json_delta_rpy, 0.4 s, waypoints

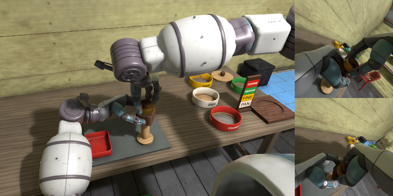R 626 315 187, 1 0 -100, 85 -53 1, 48, tips 21 23 153, 30 92 155, 6 93 154. L 626 317 138, -31 -91 -26, -95 32 1, 52, tips 22 -22 153, 29 -94 154, 6 -95 154. Base. Camera 50 324 622, 82 -3 -58, -2 -100 1

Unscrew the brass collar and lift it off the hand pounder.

{"right": {"position": {"x": -1.2, "y": -1.5, "z": 0.0}, "rotation": {"roll": 0.2, "pitch": 0.4, "yaw": 23.2}, "thumb": {"thumb_x": 0.0, "thumb_y": -1.3, "thumb_z": 0.0}, "index": {"index_x": 0.1, "index_y": 1.1, "index_z": 0.0}, "middle": {"middle_x": 0.0, "middle_y": 1.1, "middle_z": 0.0}}, "left": {"position": {"x": -0.2, "y": 0.4, "z": 0.0}, "rotation": {"roll": 0.0, "pitch": 0.1, "yaw": -0.1}, "grip": 0.31, "thumb": {"thumb_x": 1.8, "thumb_y": -31.4, "thumb_z": -7.9}, "index": {"index_x": -0.2, "index_y": 22.2, "index_z": -4.7}, "middle": {"middle_x": 0.5, "middle_y": 13.8, "middle_z": -3.7}}, "base": {"forward": 0.2, "left": -0.1, "turn_left": 0.0}}
